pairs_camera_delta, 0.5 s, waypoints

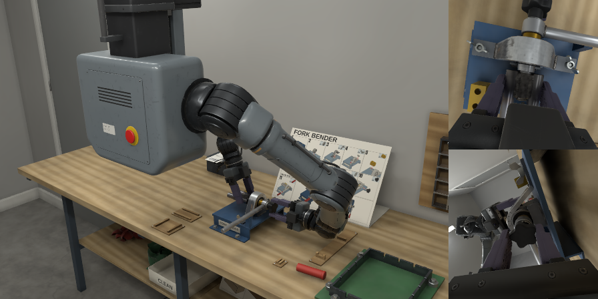R 177 203 1584, -76 -20 62, -12 98 17, 41. L 78 175 1666, 32 95 7, -66 27 -70, 59. Base. Camera 818, -3 -94 -34

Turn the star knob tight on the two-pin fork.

R: position x=+0 y=+0 z=+1 rotation rx=+0.1 ry=+0.0 rz=+0.0 grip=+15 | L: position x=+0 y=-2 z=+1 rotation rx=+0.0 ry=+0.4 rz=+0.0 grip=-12 | base forward=+0 left=+0 turn_left=+0.0
